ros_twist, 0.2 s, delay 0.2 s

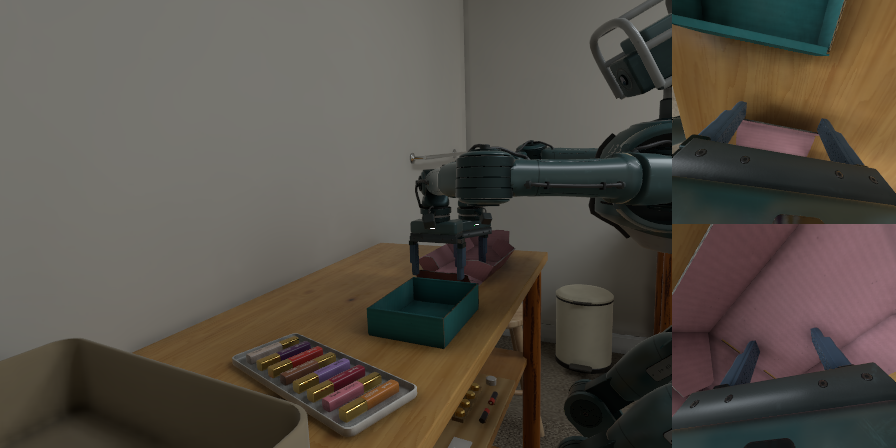R 453 -97 794, 1 0 -100, 58 82 0, 73. L 469 149 827, 0 1 -100, 100 -9 0, 100. Base. Camera 151 1135 1113, 50 -85 -15, -86 -50 -7

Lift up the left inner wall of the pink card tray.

right_twist: {linear: {x: 0.000, y: 0.000, z: 0.000}, angular: {x: 0.00, y: 0.00, z: 0.00}}
right_gripper: {position: 0.072}
left_twist: {linear: {x: -0.008, y: -0.067, z: 0.060}, angular: {x: 0.00, y: 0.00, z: 0.00}}
left_gripper: {position: 0.100}
cmd_vel: {linear: {x: 0.000, y: 0.000}, angular: {z: 0.00}}
